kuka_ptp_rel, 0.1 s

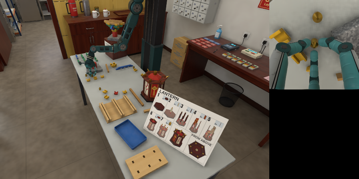R joints 15 14 79 30 -66 130, 510 -63 29, 0 0 -100, -87 -49 0, 22, tips 0 -17 153, 17 10 153, -18 10 153. Torso joints 747. Base. Camera 779 1276 896, -38 -68 -62, -88 47 2

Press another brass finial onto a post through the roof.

PTP_REL {A1 0.02, A2 0.10, A3 -0.53, A4 0.11, A5 0.36, A6 -0.25}
GRIP(0.0)
